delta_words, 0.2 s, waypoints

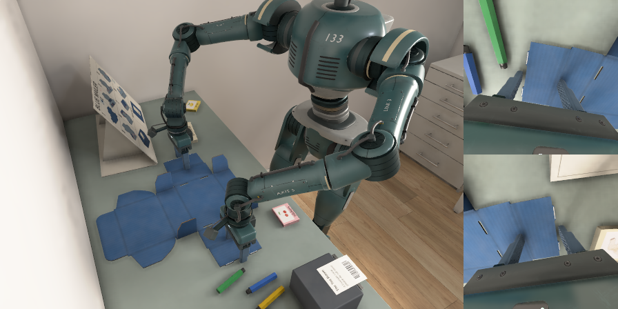R -177 756 905, 3 100 -4, -46 5 89, 70. L 10 756 541, -2 100 4, -45 -5 89, 70. Base. Camera 770, 0 63 78, 100 0 0

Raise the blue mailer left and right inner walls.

R right 2 down 1 near 5 tipaway 1 tipleft 1 open 1 L left 2 down 4 away 5 tipnear 1 close 1 B500500500
